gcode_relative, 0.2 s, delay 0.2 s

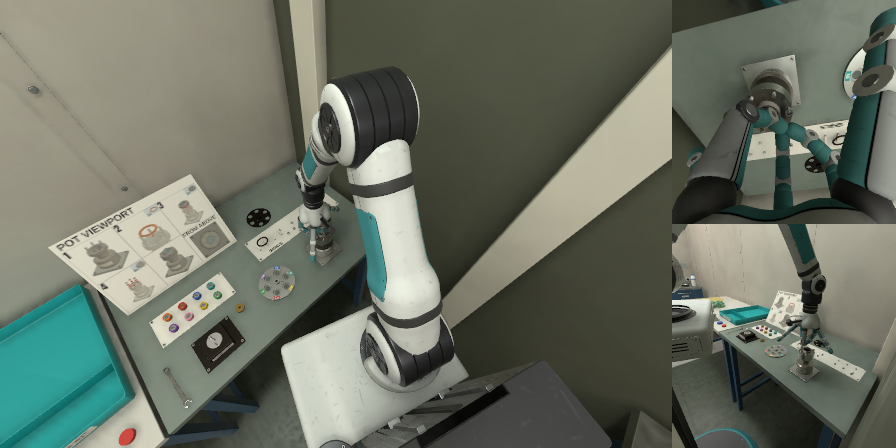R 517 9 139, 0 1 -100, 70 72 0, 0, tips 0 -7 133, 111 -36 131, 6 6 135, -6 5 135, -112 -36 130. Camera 10 157 885, 55 -24 -80, -40 -92 0

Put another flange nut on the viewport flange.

G91 G1 X0.0 Y0.0 Z0.0 A0.0 B0.0 C0.0 S2.0
M100 (thumb) 0.0 -6.8 1.9
M100 (index) 1.9 0.1 -1.3
M100 (middle) 3.9 4.8 1.3
M100 (ring) -4.1 5.9 1.8
M100 (little) -1.1 -0.8 -0.4
